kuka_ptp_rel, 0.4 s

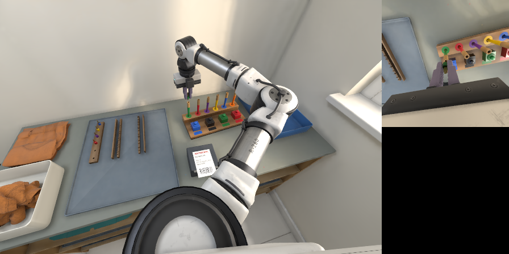R joints 47 96 -86 88 95 -95 26, 805 -33 1005, 1 -1 -100, 26 -96 1, 11. Torso joints 677. Base. Camera 246 -6 1462, 62 -5 -78, -7 -100 0

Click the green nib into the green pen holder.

PTP_REL {A1 0.64, A2 -0.58, A3 -0.30, A4 0.94, A5 -0.50, A6 0.40, A7 0.23}
GRIP(0.2)
